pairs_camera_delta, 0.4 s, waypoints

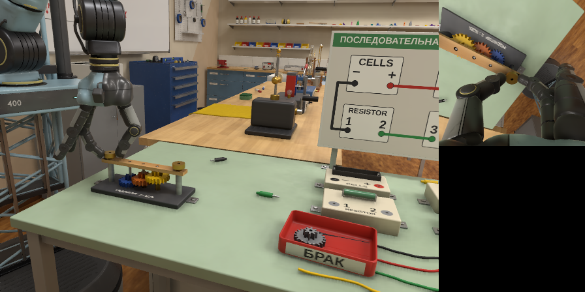R -253 6 752, -4 95 30, -99 -1 -12, 22, tips 0 -24 176, 30 102 174, 0 22 178, -30 97 176. Camera 1148, 3 -96 -29

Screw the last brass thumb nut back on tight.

position x=+0 y=+0 z=+1 rotation rx=-2.0 ry=+44.3 rz=+13.8 grip=-15 thumb thumb_x=+0 thumb_y=+11 thumb_z=-3 index index_x=+0 index_y=+7 index_z=-5 middle middle_x=+0 middle_y=-17 middle_z=-6 ring ring_x=+0 ring_y=+0 ring_z=+0
